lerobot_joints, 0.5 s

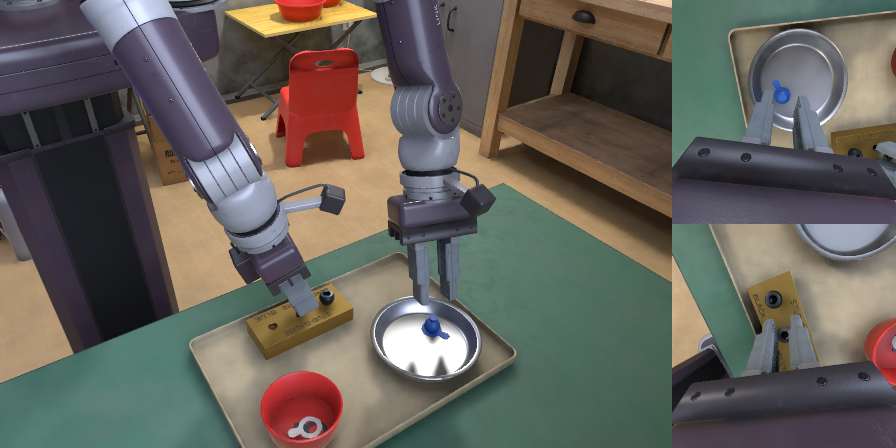R joints -34 53 41 60 -131 -18 -87, 438 130 55, 7 33 -94, 97 -26 -1, 17. L joints 14 60 16 85 -100 -12 -114, 543 259 71, 32 -13 -94, -37 -93 0, 26. Torso joints 819. Camera 860 -134 531, -64 49 -59, 61 80 0
{"right_j1.pos": -34.2, "right_j2.pos": 52.9, "right_j3.pos": 40.9, "right_j4.pos": 59.7, "right_j5.pos": -130.6, "right_j6.pos": -17.7, "right_j7.pos": -87.0, "right_grip.pos": 18, "left_j1.pos": 13.6, "left_j2.pos": 60.0, "left_j3.pos": 15.8, "left_j4.pos": 85.2, "left_j5.pos": -99.6, "left_j6.pos": -12.0, "left_j7.pos": -114.0, "left_grip.pos": 28, "t1.pos": 818.9}

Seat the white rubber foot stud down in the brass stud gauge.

{"right_j1.pos": -34.1, "right_j2.pos": 54.6, "right_j3.pos": 40.8, "right_j4.pos": 58.3, "right_j5.pos": -130.3, "right_j6.pos": -17.6, "right_j7.pos": -87.4, "right_grip.pos": 0, "left_j1.pos": 13.6, "left_j2.pos": 60.0, "left_j3.pos": 15.8, "left_j4.pos": 85.2, "left_j5.pos": -99.6, "left_j6.pos": -12.0, "left_j7.pos": -113.9, "left_grip.pos": 28, "t1.pos": 818.9}
